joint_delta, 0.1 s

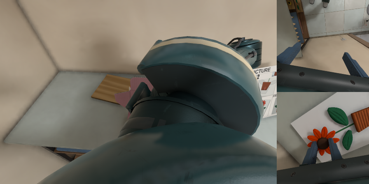R joints 104 121 -136 63 -81 56 118, 30 -727 55, 1 -1 -100, -8 100 -1, 29. L joints 135 42 -105 106 -54 97 -118, 381 168 482, 0 0 -100, 0 100 0, 110. Torso joints 499. Base. Head -66 48. Camera 61 -72 625, 27 -61 -74, -91 -41 0

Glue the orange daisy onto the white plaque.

R530494463478506487490494 B500500500 E500500
